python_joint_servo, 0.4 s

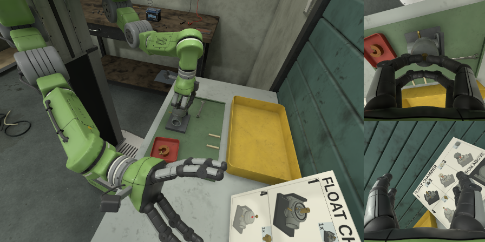R joints 25 -32 91 26 122 -31 38, 671 -357 293, 99 -1 11, 9 -59 -80, 126, tips 18 -74 147, 18 74 147, -18 74 147, -18 -74 147. L joints -23 -17 76 49 126 139 58, 461 34 119, 0 0 -100, 2 100 0, 5, tips 18 10 130, 18 -10 130, -18 -6 130, -18 5 130. Torso joints 739. Base. Camera 657 -460 591, -26 64 -72, 90 43 7
right.servo_j([0.434, -0.560, 1.590, 0.459, 2.136, -0.543, 0.657])
right.gripper.move(0.126)
right.move_thumb(0.018, -0.074, 0.147)
right.move_index(0.018, 0.074, 0.147)
right.move_middle(-0.018, 0.074, 0.147)
right.move_ring(-0.018, -0.074, 0.147)
left.servo_j([-0.406, -0.300, 1.330, 0.863, 2.208, 2.431, 1.020])
left.gripper.move(0.005)
left.move_thumb(0.018, 0.010, 0.130)
left.move_index(0.018, -0.010, 0.130)
left.move_middle(-0.018, -0.006, 0.130)
left.move_ring(-0.018, 0.005, 0.130)
torso.move(0.739)
base.move(0.000, 0.000, 0.000)

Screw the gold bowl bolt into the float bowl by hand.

right.servo_j([0.434, -0.559, 1.590, 0.458, 2.136, -0.543, 0.657])
left.servo_j([-0.445, -0.353, 1.453, 0.744, 2.278, 2.328, 0.196])
left.gripper.move(0.000)
left.move_thumb(0.018, 0.003, 0.126)
left.move_index(0.018, 0.002, 0.124)
left.move_middle(-0.018, 0.005, 0.123)
left.move_ring(-0.018, -0.005, 0.123)
